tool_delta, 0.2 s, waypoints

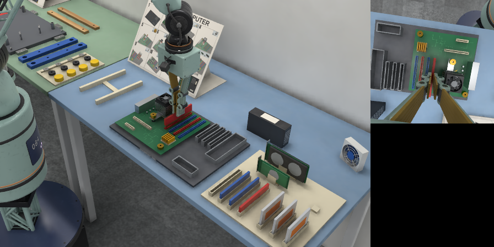R -17 885 1234, -1 100 0, -71 -1 70, 6. Base. Camera 1744, 0 61 79, 100 -1 0

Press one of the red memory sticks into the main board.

R499501506501499500494 B500500500
